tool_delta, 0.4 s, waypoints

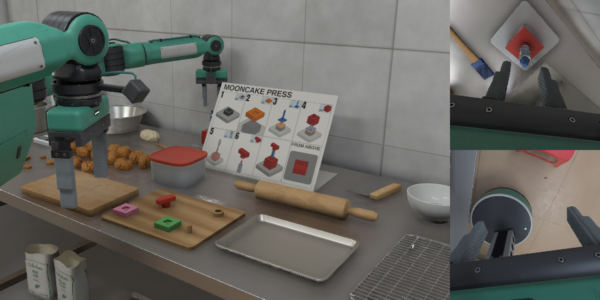R -203 274 705, 0 100 0, -13 0 -99, 110. L -47 402 1848, 0 100 0, 100 0 -5, 38. Base. Camera 575, 0 30 95, 100 0 0

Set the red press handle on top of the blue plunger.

R500500500500500500500 L500500498500500444500 B500500500
